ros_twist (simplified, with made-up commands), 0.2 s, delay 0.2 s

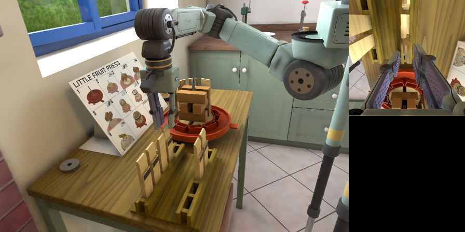R 582 191 946, -1 0 -100, 100 -1 -1, 23. Base. Camera 329 721 1259, 35 -82 -46, -93 -36 -7

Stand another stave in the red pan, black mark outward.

twist: {linear: {x: 0.000, y: 0.001, z: -0.015}, angular: {x: 0.00, y: 0.00, z: 0.00}}
gripper: {position: 0.000}
cmd_vel: {linear: {x: 0.000, y: 0.000}, angular: {z: 0.00}}
